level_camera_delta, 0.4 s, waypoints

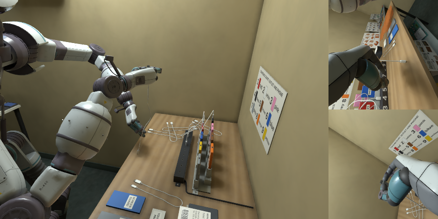R -67 210 856, 7 1 100, 100 1 -7, 2, tips 24 42 133, 27 73 135, 8 56 79. L -112 599 926, 63 77 -12, -1 17 99, 10, tips 21 -36 153, 23 -80 155, 9 -55 93. Base. Camera 718, 1 44 90, 100 -2 0

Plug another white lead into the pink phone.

R500506500499500499499t501507497i501494497m500500500 L512520480500500500501t500501500i500499500m500500500 B500500500
